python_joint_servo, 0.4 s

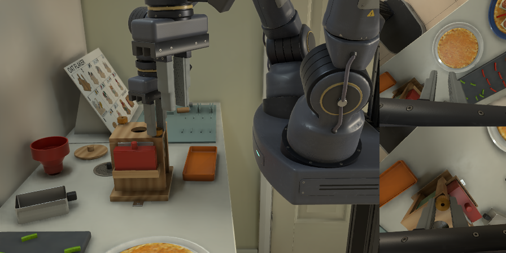R joints -58 52 -23 87 3 56 71, 409 104 1008, 0 0 -100, 53 85 0, 24. L joints -3 -4 -14 106 -22 75 -45, 341 350 1142, 0 0 -100, 64 77 0, 19. Torso joints 579. Base. Camera 288 909 1304, 5 -94 -34, -100 -4 -4
right.servo_j([-1.007, 0.907, -0.401, 1.521, 0.060, 0.986, 1.238])
right.gripper.move(0.024)
left.servo_j([-0.055, -0.063, -0.239, 1.844, -0.377, 1.309, -0.783])
left.gripper.move(0.019)
torso.move(0.579)
base.move(0.000, 0.000, 0.000)

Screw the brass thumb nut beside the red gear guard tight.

right.servo_j([-1.143, 0.970, -0.623, 1.518, 0.278, 1.013, 2.002])
right.gripper.move(0.021)
left.servo_j([-0.055, -0.062, -0.240, 1.844, -0.376, 1.309, -0.784])
